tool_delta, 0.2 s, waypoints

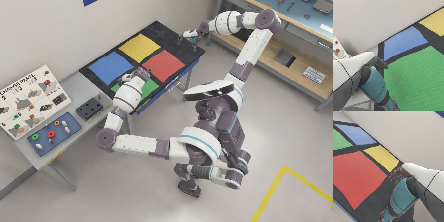R 244 1197 1391, -1 100 0, -87 -1 49, 119, tips 21 -14 152, 30 130 154, 6 130 155. L -179 1253 986, -1 100 0, 87 1 -49, 119, tips 22 14 152, 30 -130 154, 6 -130 154. Base. Camera 2158, 6 84 54, 100 -7 0

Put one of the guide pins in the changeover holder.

R502505502501500500500t500500500 L498495504499500500500 B541518500
